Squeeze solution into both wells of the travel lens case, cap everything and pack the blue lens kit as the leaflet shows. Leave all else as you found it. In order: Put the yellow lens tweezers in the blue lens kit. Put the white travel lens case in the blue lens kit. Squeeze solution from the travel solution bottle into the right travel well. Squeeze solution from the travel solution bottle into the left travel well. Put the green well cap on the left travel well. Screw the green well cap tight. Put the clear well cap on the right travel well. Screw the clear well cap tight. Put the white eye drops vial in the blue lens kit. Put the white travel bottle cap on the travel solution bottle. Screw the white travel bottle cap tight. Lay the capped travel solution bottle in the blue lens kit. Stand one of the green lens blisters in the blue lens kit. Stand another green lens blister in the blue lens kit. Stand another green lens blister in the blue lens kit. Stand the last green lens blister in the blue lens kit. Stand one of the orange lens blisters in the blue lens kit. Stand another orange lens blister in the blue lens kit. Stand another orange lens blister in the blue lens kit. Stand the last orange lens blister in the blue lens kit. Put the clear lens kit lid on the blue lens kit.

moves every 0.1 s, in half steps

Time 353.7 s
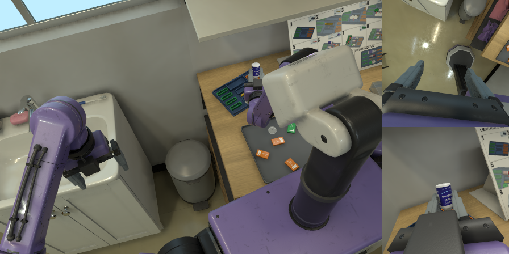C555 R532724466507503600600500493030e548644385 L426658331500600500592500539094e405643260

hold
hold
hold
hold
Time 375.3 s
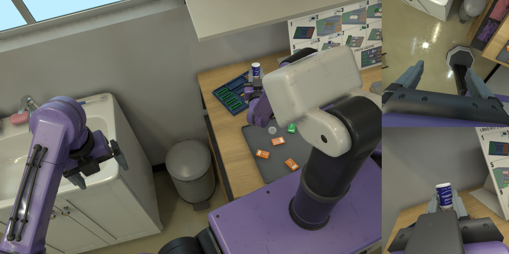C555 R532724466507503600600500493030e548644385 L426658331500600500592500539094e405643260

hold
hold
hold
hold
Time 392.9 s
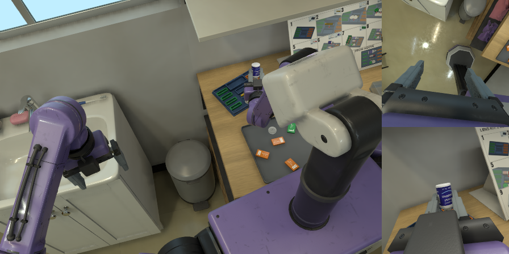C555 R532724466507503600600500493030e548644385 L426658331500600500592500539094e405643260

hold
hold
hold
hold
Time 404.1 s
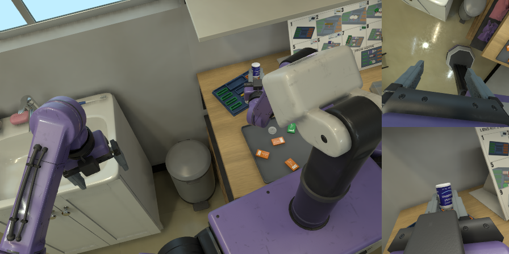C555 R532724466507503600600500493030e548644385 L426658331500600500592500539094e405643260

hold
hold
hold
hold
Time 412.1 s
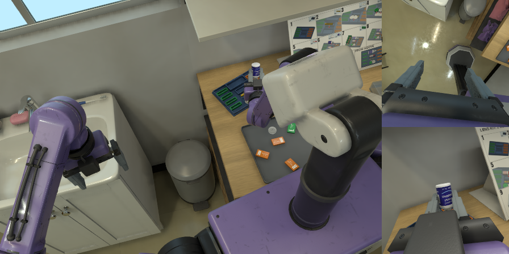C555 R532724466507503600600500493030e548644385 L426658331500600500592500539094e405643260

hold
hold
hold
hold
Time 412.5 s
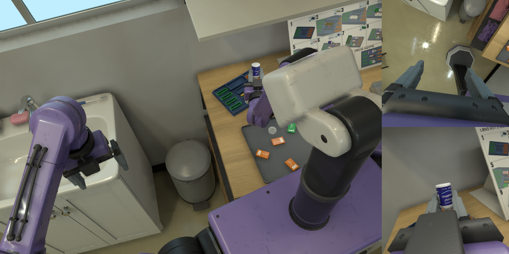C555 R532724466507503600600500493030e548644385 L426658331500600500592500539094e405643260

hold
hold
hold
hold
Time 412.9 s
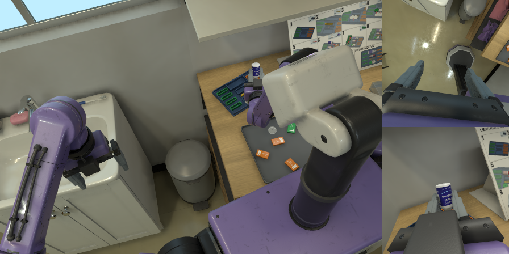C555 R532724466507503600600500493030e548644385 L426658331500600500592500539094e405643260

hold
hold
hold
hold
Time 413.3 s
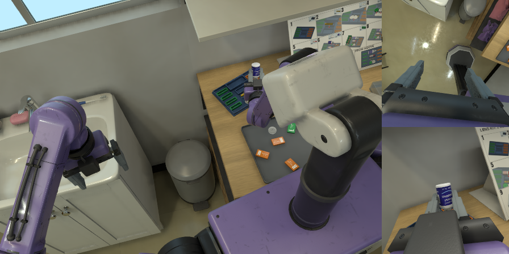C555 R532724466507503600600500493030e548644385 L426658331500600500592500539094e405643260

hold
hold
hold
hold
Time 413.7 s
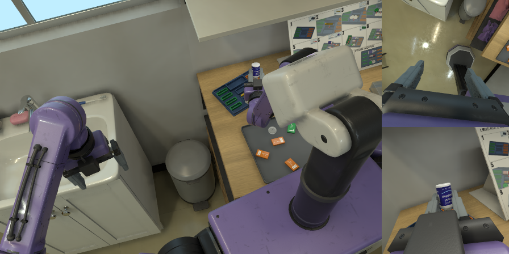C555 R532724466507503600600500493030e548644385 L426658331500600500592500539094e405643260

hold
hold
hold
hold
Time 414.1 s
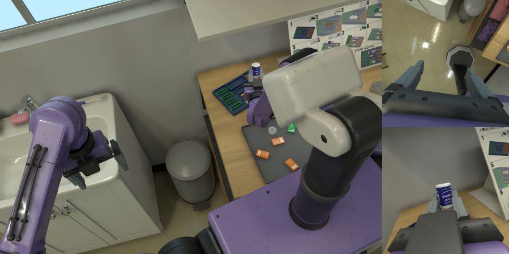C555 R532724466507503600600500493030e548644385 L426658331500600500592500539094e405643260

hold
hold
hold
hold
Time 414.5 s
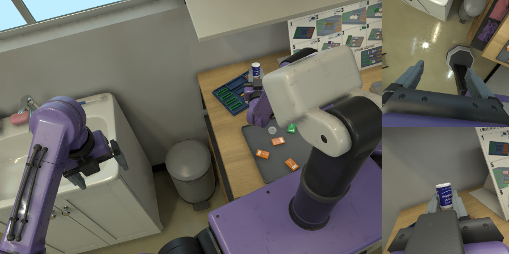C555 R532724466507503600600500493030e548644385 L426658331500600500592500539094e405643260

hold
hold
hold
hold
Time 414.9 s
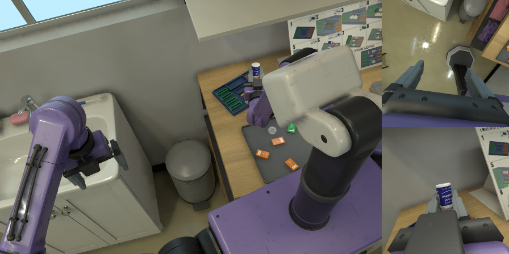C555 R532724466507503600600500493030e548644385 L426658331500600500592500539094e405643260

hold
hold
hold
hold
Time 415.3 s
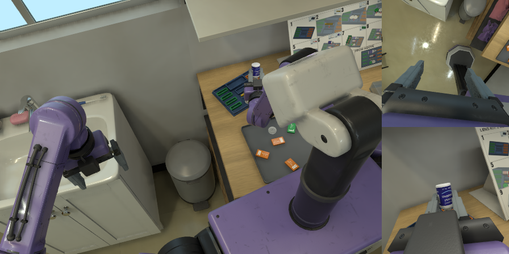C555 R532724466507503600600500493030e548644385 L426658331500600500592500539094e405643260

hold
hold
hold
hold
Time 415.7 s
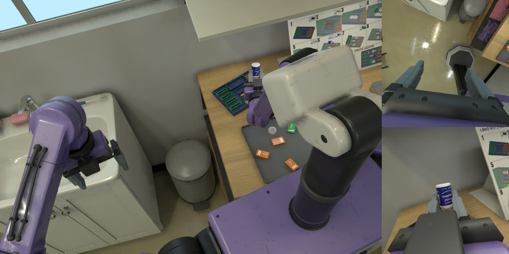C555 R532724466507503600600500493030e548644385 L426658331500600500592500539094e405643260

hold
hold
hold
hold
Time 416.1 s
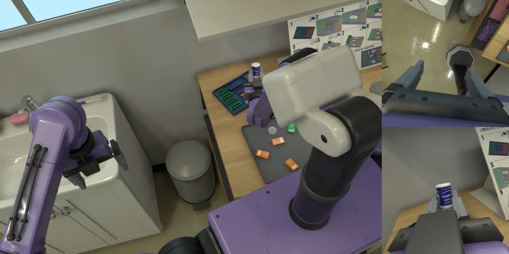C555 R532724466507503600600500493030e548644385 L426658331500600500592500539094e405643260

hold
hold
hold
hold
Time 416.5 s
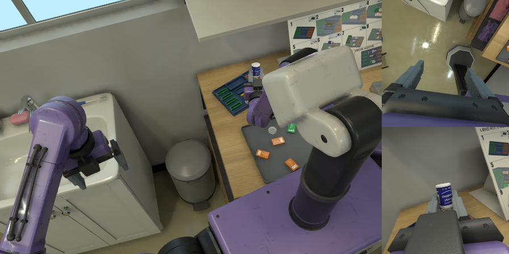C555 R532724466507503600600500493030e548644385 L426658331500600500592500539094e405643260

hold
hold
hold
hold
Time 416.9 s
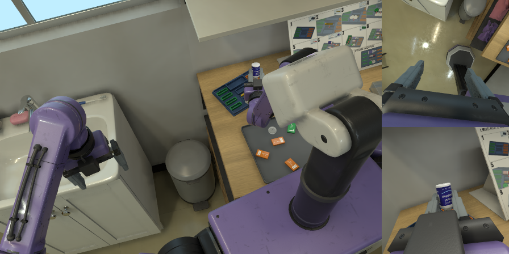C555 R532724466507503600600500493030e548644385 L426658331500600500592500539094e405643260

hold
hold
hold
hold
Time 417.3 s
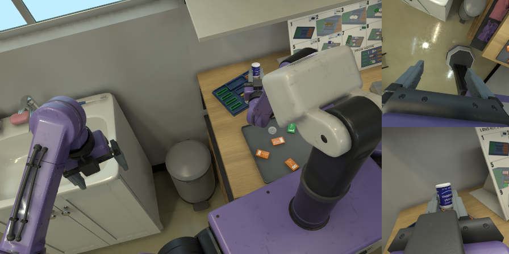C555 R532724466507503600600500493030e548644385 L426658331500600500592500539094e405643260

hold
hold
hold
hold
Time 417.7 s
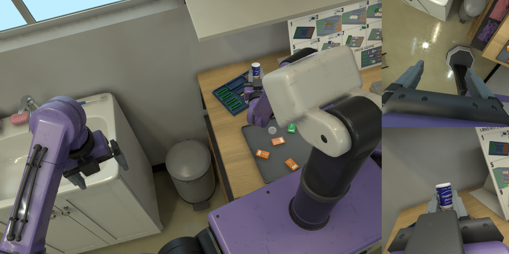C555 R532724466507503600600500493030e548644385 L426658331500600500592500539094e405643260

hold
hold
hold
hold
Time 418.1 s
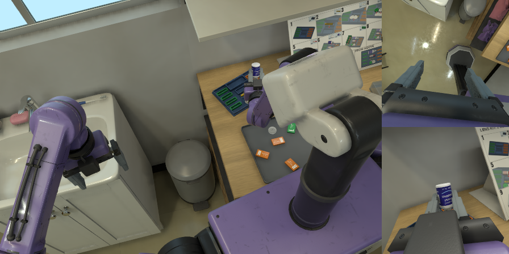C555 R532724466507503600600500493030e548644385 L426658331500600500592500539094e405643260

hold
hold
hold
hold
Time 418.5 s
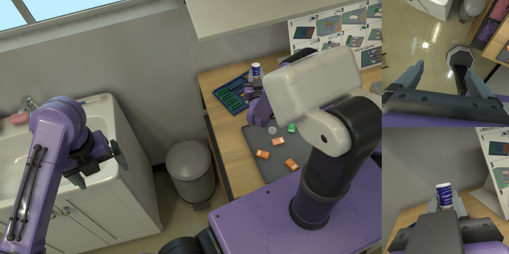C555 R532724466507503600600500493030e548644385 L426658331500600500592500539094e405643260

hold
hold
hold
hold
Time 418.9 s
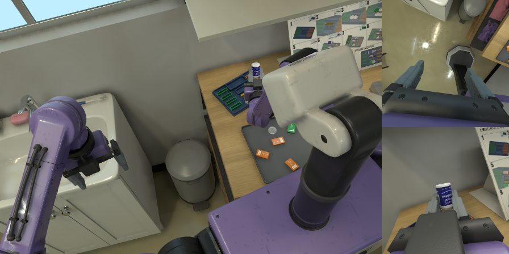C555 R532724466507503600600500493030e548644385 L426658331500600500592500539094e405643260

hold
hold
hold
hold
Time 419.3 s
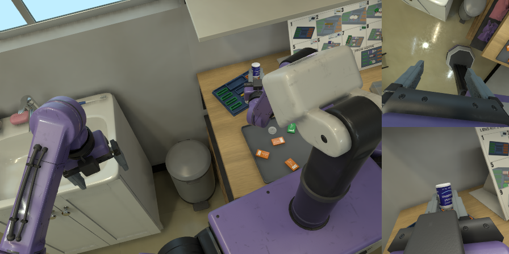C555 R532724466507503600600500493030e548644385 L426658331500600500592500539094e405643260

hold
hold
hold
hold
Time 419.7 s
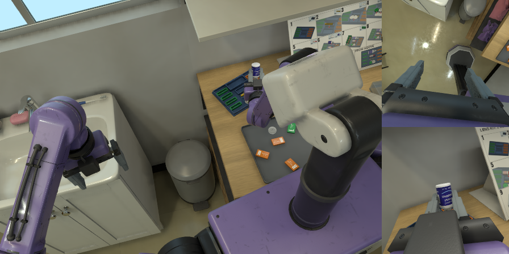C555 R532724466507503600600500493030e548644385 L426658331500600500592500539094e405643260

hold
hold
hold
hold
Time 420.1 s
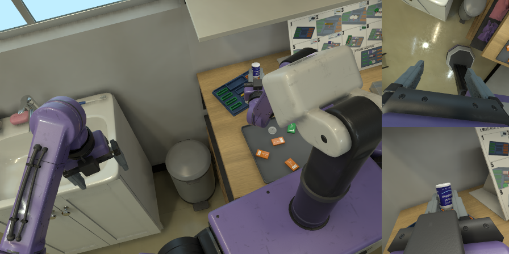C555 R532724466507503600600500493030e548644385 L426658331500600500592500539094e405643260

hold
hold
hold
hold
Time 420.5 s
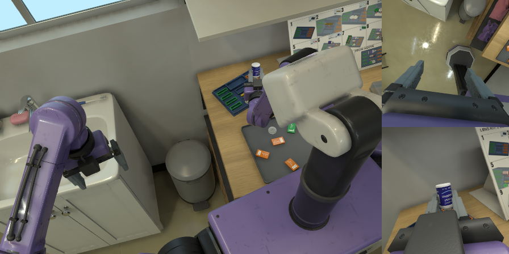C555 R532724466507503600600500493030e548644385 L426658331500600500592500539094e405643260

hold
hold
hold
hold
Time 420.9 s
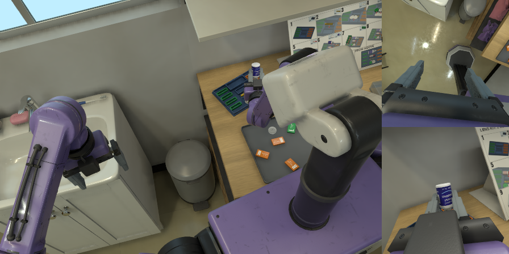C555 R532724466507503600600500493030e548644385 L426658331500600500592500539094e405643260

hold
hold
hold
hold
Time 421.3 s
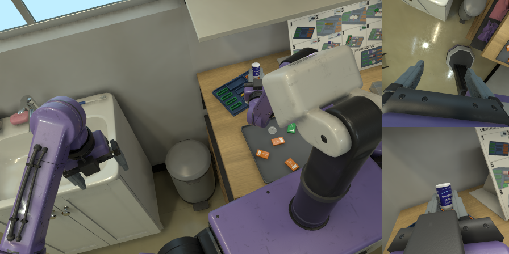C555 R532724466507503600600500493030e548644385 L426658331500600500592500539094e405643260

hold
hold
hold
hold
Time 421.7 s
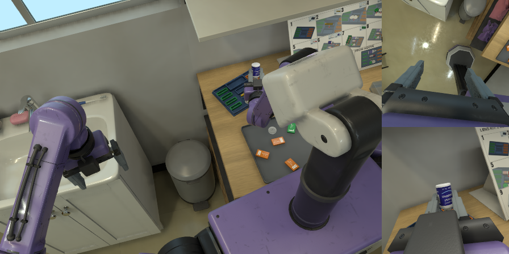C555 R532724466507503600600500493030e548644385 L426658331500600500592500539094e405643260

hold
hold
hold
hold
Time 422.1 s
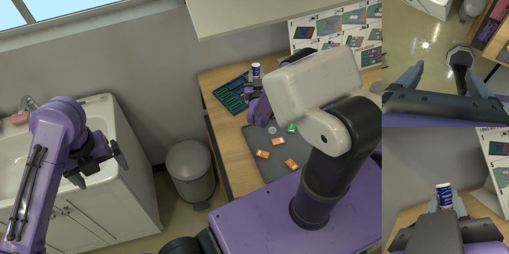C555 R532724466507503600600500493030e548644385 L426658331500600500592500539094e405643260

hold
hold
hold
hold
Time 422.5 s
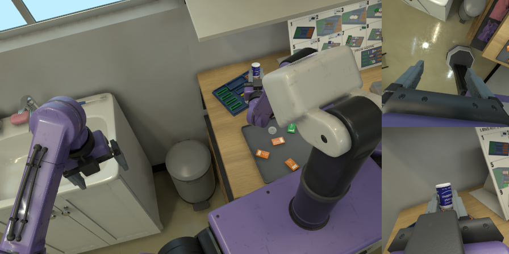C555 R532724466507503600600500493030e548644385 L426658331500600500592500539094e405643260

hold
hold
hold
hold
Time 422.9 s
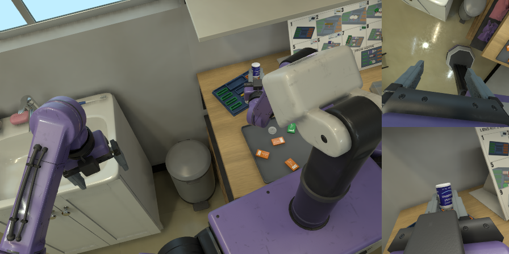C555 R532724466507503600600500493030e548644385 L426658331500600500592500539094e405643260

hold
hold
hold
hold
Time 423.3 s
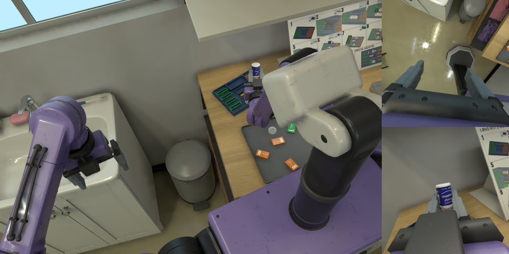C555 R532724466507503600600500493030e548644385 L426658331500600500592500539094e405643260

hold
hold
hold
hold
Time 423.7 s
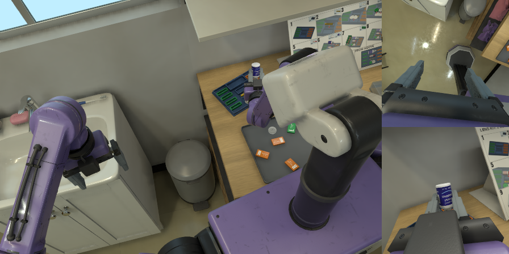C555 R532724466507503600600500493030e548644385 L426658331500600500592500539094e405643260

hold
hold
hold
hold
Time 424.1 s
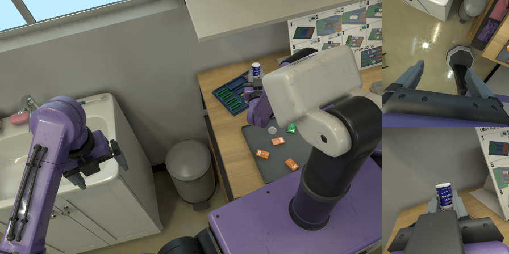C555 R532724466507503600600500493030e548644385 L426658331500600500592500539094e405643260

hold
hold
hold
hold
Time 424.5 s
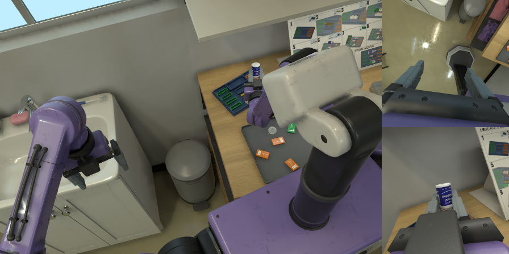C555 R532724466507503600600500493030e548644385 L426658331500600500592500539094e405643260

hold
hold
hold
hold
